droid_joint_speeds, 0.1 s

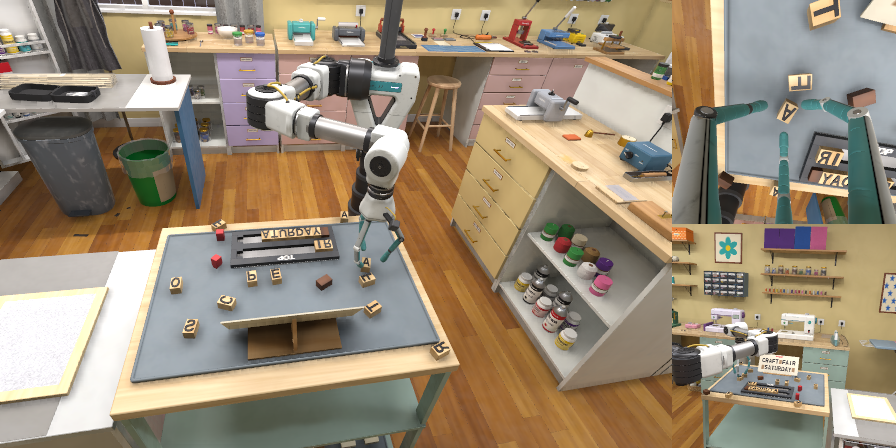R joints 99 21 -92 93 94 -89 165, 622 -4 49, 0 0 -100, -6 -100 0, 59, tips 0 -35 199, 31 18 199, -31 18 199. Torso joints 292. Base. Camera 1327 -64 721, -78 -4 -63, -10 99 6

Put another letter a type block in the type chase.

[-0.07, -0.01, -0.03, 0.00, -0.07, 0.06, 0.01, 0.71, 0.000, 0.000, 0.000, 0.000, 0.000, 0.000, 0.000, 0.000, 0.000, 0.000, 0.000, 0.000, 0.00]
